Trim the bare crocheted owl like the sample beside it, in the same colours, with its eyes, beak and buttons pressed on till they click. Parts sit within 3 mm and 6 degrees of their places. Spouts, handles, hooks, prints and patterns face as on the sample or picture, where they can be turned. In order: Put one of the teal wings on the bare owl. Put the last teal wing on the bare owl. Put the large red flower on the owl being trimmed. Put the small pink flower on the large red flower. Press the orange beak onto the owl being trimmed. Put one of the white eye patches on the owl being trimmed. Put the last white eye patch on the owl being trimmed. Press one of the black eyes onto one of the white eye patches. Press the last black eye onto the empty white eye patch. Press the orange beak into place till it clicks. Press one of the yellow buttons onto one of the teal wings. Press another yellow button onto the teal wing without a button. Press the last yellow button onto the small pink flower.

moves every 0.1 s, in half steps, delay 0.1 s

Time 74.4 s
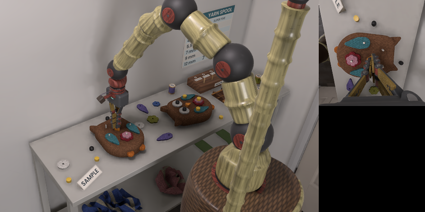C536 R471751553500600501431499573000e521603510

R505502497
R505486497
R505484497
hold
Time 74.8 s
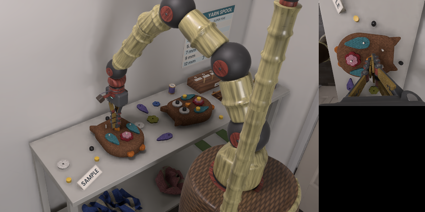C536 R471750553501600500431500573000e522601509

hold
hold
hold
R503498497500500500535
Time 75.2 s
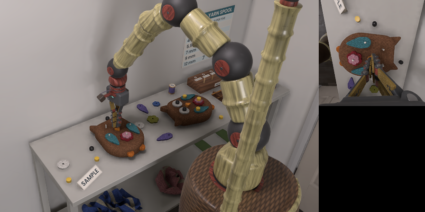C536 R472749553500600500431500573000e523600508

R506496493
hold
hold
hold
